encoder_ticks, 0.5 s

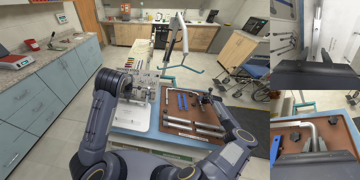R joints 49 79 67 43 99 -36 -7, 739 -508 20, 69 -4 -72, -6 -100 0, 24. L joints -31 51 -38 83 11 54 87, 543 154 102, 0 0 -100, -100 2 0, 45. Torso joints 512. Base. Camera 53 13 728, 69 12 -71, 18 -98 0
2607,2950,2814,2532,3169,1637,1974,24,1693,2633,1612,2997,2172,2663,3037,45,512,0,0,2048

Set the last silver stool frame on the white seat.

2609,2928,2817,2546,3175,1618,1980,0,1685,2587,1614,3038,2184,2608,3029,60,512,0,0,2048
